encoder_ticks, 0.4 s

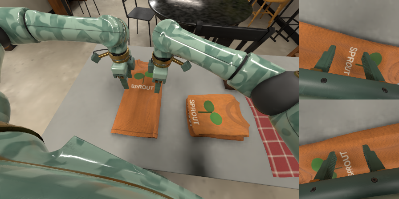R joints 93 -9 -85 68 116 -110 7, 487 121 66, -2 5 -100, -96 -27 1, 57. L joints 105 58 -101 118 116 -94 15, 456 250 66, 1 -5 -100, 96 28 0, 57. Torso joints 236. Base. Camera 175 27 456, 49 21 -84, 39 -92 0
3105,1945,1084,2826,3366,799,2124,57,3244,2711,899,3394,3372,973,2216,57,236,0,0,2048

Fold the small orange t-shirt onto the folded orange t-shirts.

3099,1942,1084,2820,3354,806,2115,57,3236,2704,901,3398,3358,985,2221,57,236,0,0,2048
